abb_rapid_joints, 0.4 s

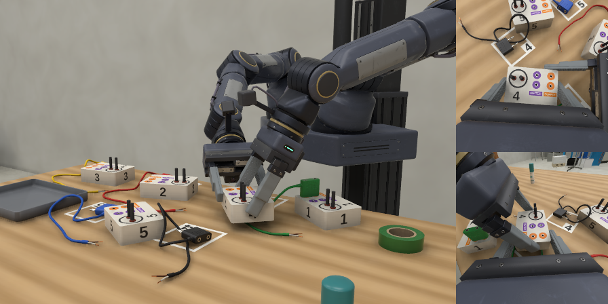R joints -39 104 32 27 16 17 106, 493 481 39, 17 89 -42, 98 -19 0, 70. L joints 83 54 68 88 116 -42 -17, 499 517 39, 49 -9 -87, -18 -98 0, 100. Torso joints 493. Camera 785 1186 263, -35 -92 -20, -94 35 0
T_ROB_R: MoveAbsJ [-38.9,104.1,31.8,27.3,16.4,17.1,106.0], vmax, fine, tool0;
T_ROB_R: g_MoveTo 69.6;
T_ROB_L: MoveAbsJ [83.3,54.5,67.7,88.2,115.8,-42.2,-17.3], vmax, fine, tool0;
T_ROB_L: g_MoveTo 99.5;
Set_torso [492.9];

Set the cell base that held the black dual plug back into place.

T_ROB_R: MoveAbsJ [-39.0,104.2,31.7,27.1,16.4,17.1,106.1], vmax, fine, tool0;
T_ROB_R: g_MoveTo 91.6;
T_ROB_L: MoveAbsJ [83.3,54.4,67.7,88.4,115.8,-42.2,-17.3], vmax, fine, tool0;
T_ROB_L: g_MoveTo 87.8;
